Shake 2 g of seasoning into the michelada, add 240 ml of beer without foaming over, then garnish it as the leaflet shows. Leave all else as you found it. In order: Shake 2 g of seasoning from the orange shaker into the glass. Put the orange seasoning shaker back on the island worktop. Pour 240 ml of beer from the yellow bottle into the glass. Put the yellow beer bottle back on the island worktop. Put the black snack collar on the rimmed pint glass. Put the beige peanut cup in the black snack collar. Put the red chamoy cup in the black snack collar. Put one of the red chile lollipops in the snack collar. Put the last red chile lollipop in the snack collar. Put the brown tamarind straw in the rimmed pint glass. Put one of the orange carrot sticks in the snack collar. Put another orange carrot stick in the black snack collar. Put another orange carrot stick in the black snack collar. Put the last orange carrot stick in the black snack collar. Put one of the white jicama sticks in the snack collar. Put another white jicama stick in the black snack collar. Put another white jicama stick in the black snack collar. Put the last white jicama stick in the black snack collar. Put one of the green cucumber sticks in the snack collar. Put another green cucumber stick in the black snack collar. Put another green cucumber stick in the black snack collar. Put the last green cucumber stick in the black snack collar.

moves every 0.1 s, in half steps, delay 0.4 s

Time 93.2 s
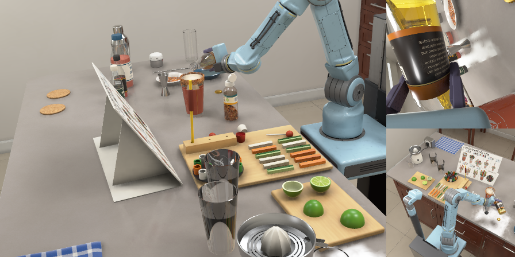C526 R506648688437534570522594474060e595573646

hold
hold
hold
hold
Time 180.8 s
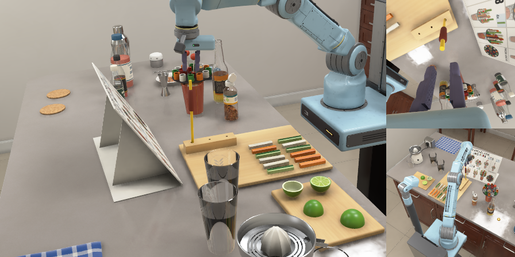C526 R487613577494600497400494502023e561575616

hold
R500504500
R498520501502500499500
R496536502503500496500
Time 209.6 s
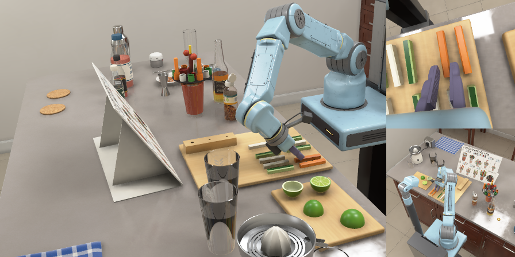C526 R563673547564575513520500402014e560590601

R500502500500500500500
R500500500500500500504
hold
hold
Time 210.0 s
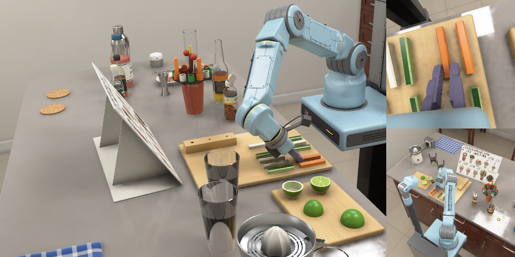C526 R563673548564576512519500402011e560589602

hold
hold
R498478501500498500500
R495454507497494504500
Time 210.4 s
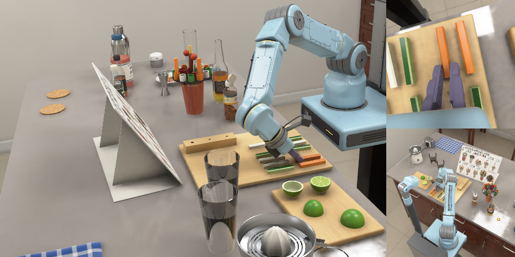C526 R563673548564576512519500402011e560589602

R480436526488486511500
R462432549480480517500
R451436566477476521500
R446444575477476521500
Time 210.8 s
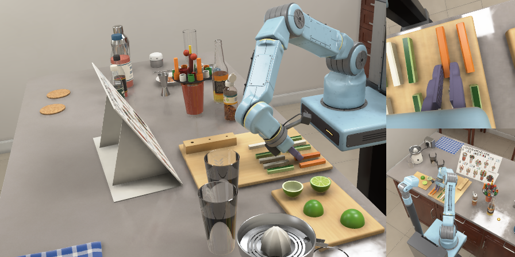C526 R562666549562578513523498403011e561586603

R443452577479476520500
R439454579479476520500
R441456578478476518500
R439454579478476518500
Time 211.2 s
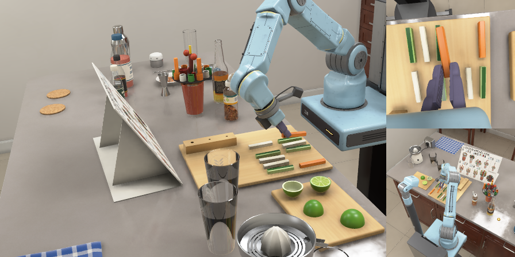C526 R553655562549587509538487408011e564571617

R441456578480478517500
R441456578480478517500
R443456577480478517500
R441456578477478516500
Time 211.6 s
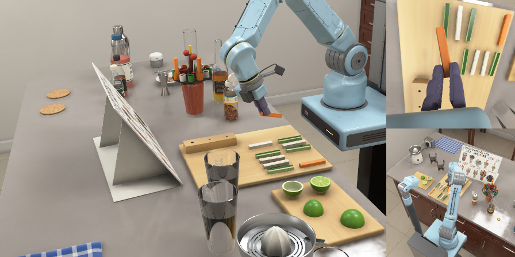C526 R540645579536593501556479420011e568560633

R442456579477478516500
R442454579479478515500
R444454578479478515500
R446456579477478516500
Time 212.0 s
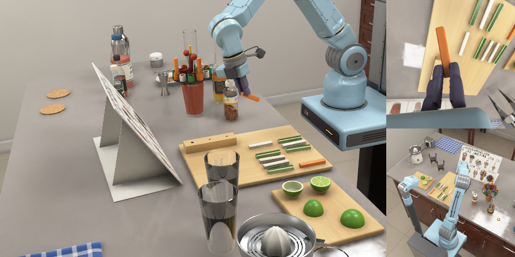C526 R526635598523597489573475436011e572553648

R448456583477478516500
R451458584478478514500
R455462586478480514500
R459466591475480513500
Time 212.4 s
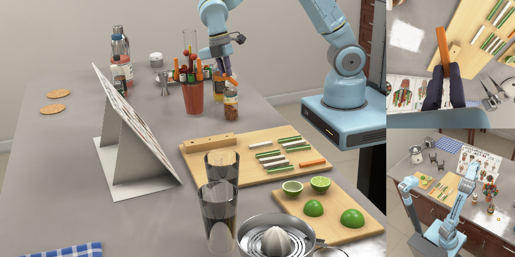C526 R516626613515596477584475451011e575550660

R468476595475482513500
R476486598477484512500
R482494601474484511500
R487500601472486512500
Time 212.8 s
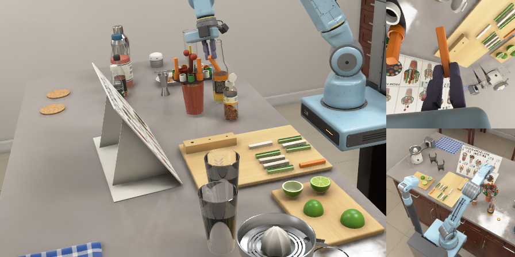C526 R506617631510592463593478469011e576550673

R478502592475488513500
R468498577479490511500
R459496560481494512500
R456498545481496512500
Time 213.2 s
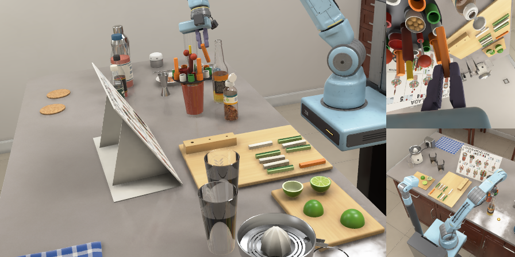C526 R502616653507584447597482484011e577553687

R452502525480494513500
R448508509480494513500
R455516496481496512500
R468520490485498510500
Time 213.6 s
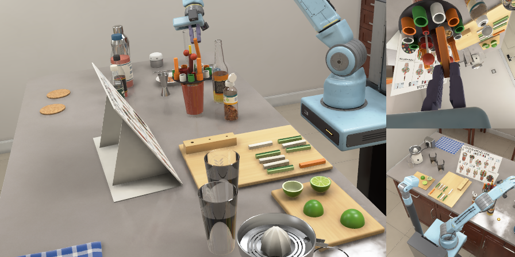C526 R494615667503576435599490492011e572560699

R482514491492500506500
hold
R501500497
hold
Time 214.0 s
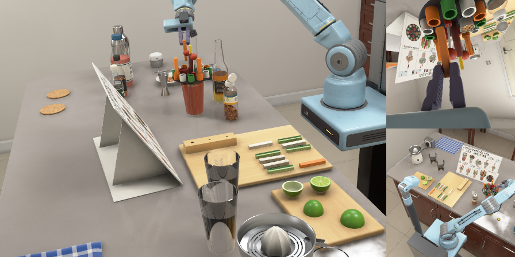C526 R485618667499566425600497497011e564569704

R500502500
R503508501
R503516501
R502520499
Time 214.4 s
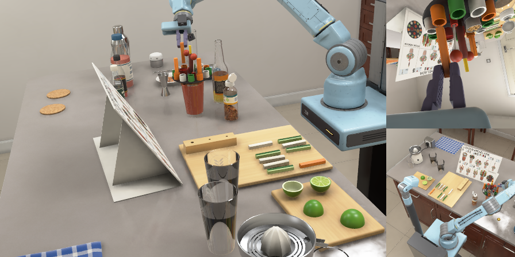C526 R484618666498565424600498497011e564569705

R500520500
R500522500
R500522500
R500514500
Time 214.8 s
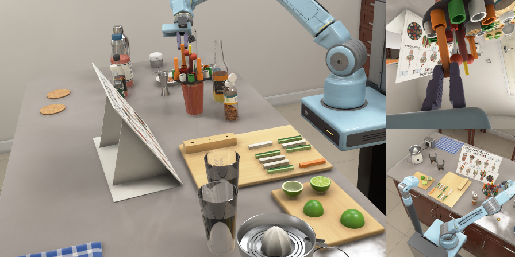C526 R484622666499565424600498497011e564570705

hold
hold
R500500500500498500510
R500500500500498500506
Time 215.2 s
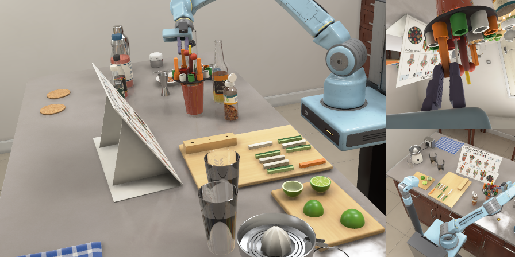C526 R484625666498565424600498497011e563571706

hold
hold
R503500501
hold
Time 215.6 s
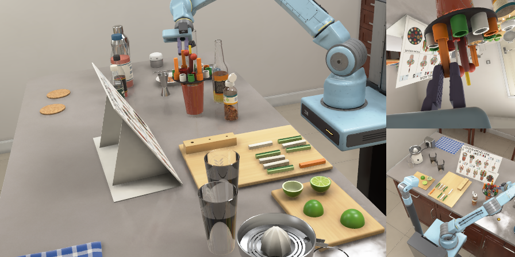C526 R484625666499565424600498497017e563571706

R504500500
hold
hold
hold
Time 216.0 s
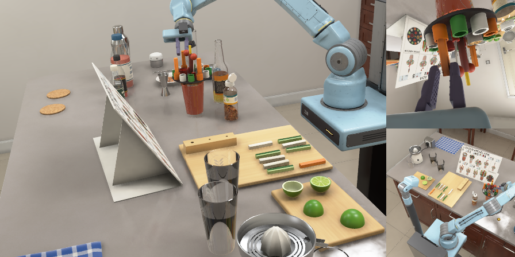C526 R485625666499565424600498497017e563571706

R500478500
R502454495502502499500
R512434476509506495500
R522428455513510491500
